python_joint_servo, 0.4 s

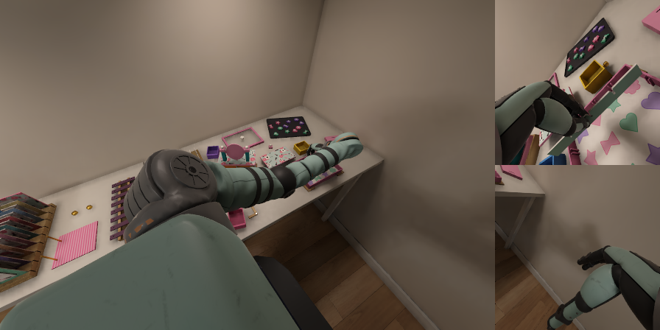R joints 46 65 -40 140 83 -113 110, 398 -200 236, 0 0 -100, 100 0 0, 81, tips 13 -10 103, 18 89 104, 3 90 105. L joints 51 8 4 48 5 -117 123, 586 333 70, -5 9 -99, -11 -99 -8, 0, tips 13 -34 104, 18 -44 105, 4 -44 105. Torso joints 310. Base. Head 55 47. Camera 71 65 636, 34 56 -75, 82 -57 -5
right.servo_j([0.801, 1.133, -0.695, 2.437, 1.445, -1.976, 1.914])
right.gripper.move(0.081)
right.move_thumb(0.013, -0.010, 0.103)
right.move_index(0.018, 0.089, 0.104)
right.move_middle(0.003, 0.090, 0.105)
left.servo_j([0.886, 0.147, 0.069, 0.841, 0.093, -2.037, 2.153])
left.gripper.move(0.000)
left.move_thumb(0.013, -0.034, 0.104)
left.move_index(0.018, -0.044, 0.105)
left.move_middle(0.004, -0.044, 0.105)
torso.move(0.310)
base.move(0.000, 0.000, 0.000)
head.move(0.960, 0.821)

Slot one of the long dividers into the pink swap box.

left.servo_j([0.882, 0.149, 0.064, 0.829, 0.091, -2.015, 2.153])
left.move_thumb(0.014, -0.045, 0.099)
left.move_index(0.017, -0.037, 0.102)
left.move_middle(0.004, -0.039, 0.102)
